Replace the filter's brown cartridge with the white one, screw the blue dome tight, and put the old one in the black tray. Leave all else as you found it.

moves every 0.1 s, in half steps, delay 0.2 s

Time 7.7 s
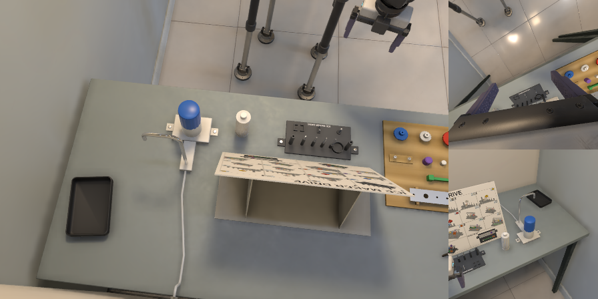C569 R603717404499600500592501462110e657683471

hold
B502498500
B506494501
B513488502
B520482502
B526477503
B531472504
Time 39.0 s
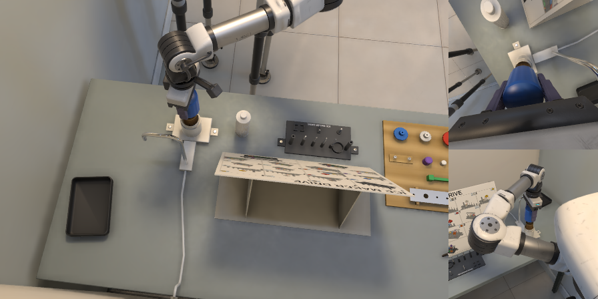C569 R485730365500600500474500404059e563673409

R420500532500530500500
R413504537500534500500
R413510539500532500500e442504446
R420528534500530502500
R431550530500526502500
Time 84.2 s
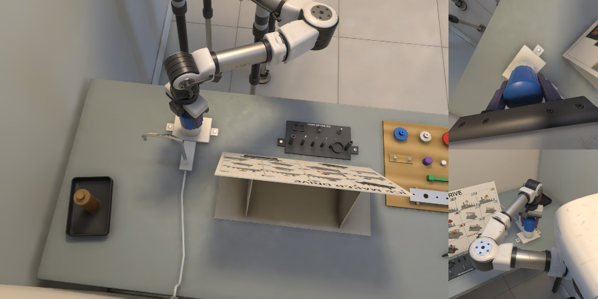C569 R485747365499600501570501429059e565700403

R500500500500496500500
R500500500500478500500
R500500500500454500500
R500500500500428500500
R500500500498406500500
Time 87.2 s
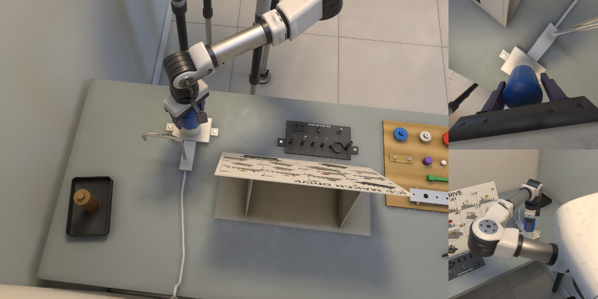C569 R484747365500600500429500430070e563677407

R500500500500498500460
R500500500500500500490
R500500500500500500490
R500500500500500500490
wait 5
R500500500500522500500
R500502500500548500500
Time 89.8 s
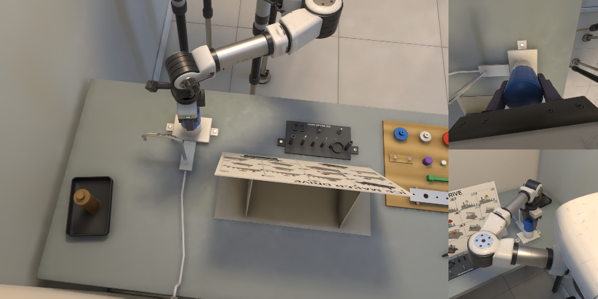C569 R484747365498600500505500600059e565692405

R500500498499606496500
R500500498498606498500
R500500498498606498500
R500500498498606498500
R500500498498602498500
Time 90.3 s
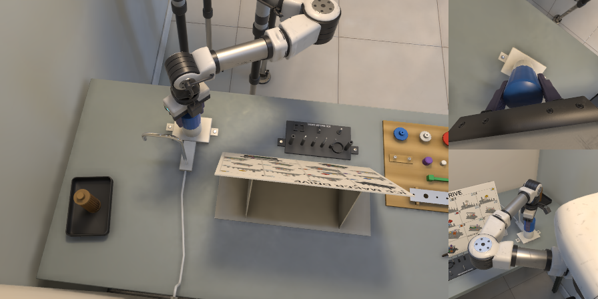C569 R484747365499600501586501551059e565696404

R500500498498588498500
R500500498498572498500
R500500498496556497500
R500500498496544499500
R500500498498534500500
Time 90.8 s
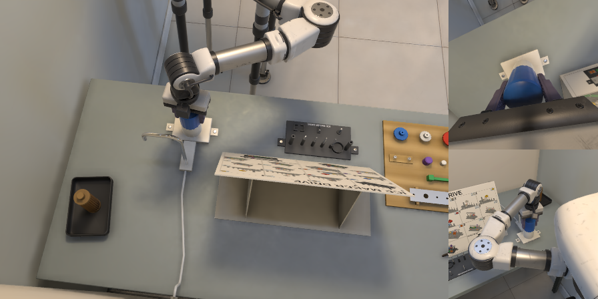C569 R484747365499600501595501469059e565699404

R500500500498528498500
R502500502498520498500
hold
hold
R502500502500508498517
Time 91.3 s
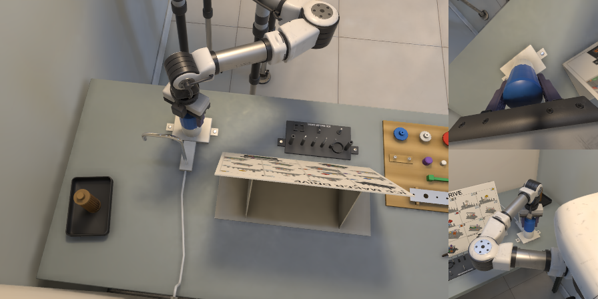C569 R484747365499600500585501448058e565699404

hold
hold
hold
hold
hold
R500498500500502498535
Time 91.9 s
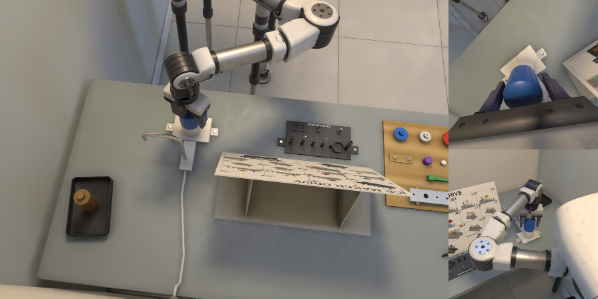C569 R484747365499600500584501446075e565699404

R500480500
R500458502500500500500
R500434502e499452504
R500416500e497428508
R500408500e493430507
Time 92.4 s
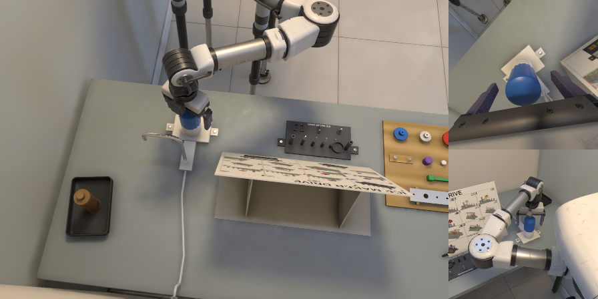C569 R484743365500600500583500444110e564697403

R500412502e491446505
R498430502
R498452500
R500476500
R500492500
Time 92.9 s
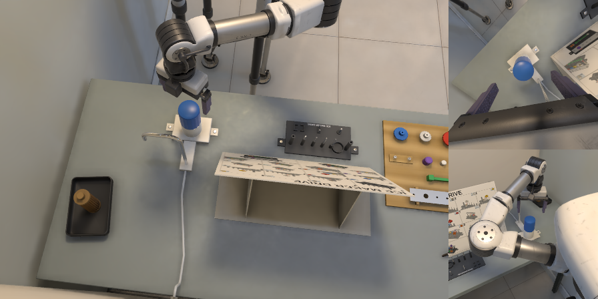C569 R485721365500600500583500445110e562681405

hold
hold
hold
hold
hold
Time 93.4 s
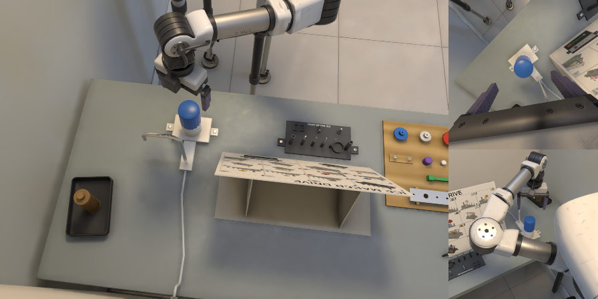C569 R484718365500600500583500445110e562679405

hold
hold
hold
hold
hold
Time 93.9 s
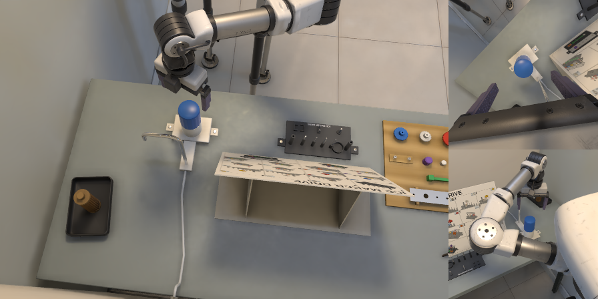C569 R484718365500600500583500445110e562679405

done
